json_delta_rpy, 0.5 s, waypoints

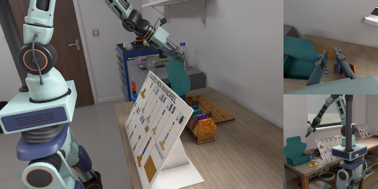R 604 66 301, 75 -7 -65, 24 -90 37, 27. Base. Camera 237 -737 501, 18 90 -39, 97 -23 -9

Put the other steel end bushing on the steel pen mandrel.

{"arm": {"position": {"x": 85.0, "y": -20.7, "z": -44.4}, "rotation": {"roll": -2.5, "pitch": 10.5, "yaw": 19.1}}}
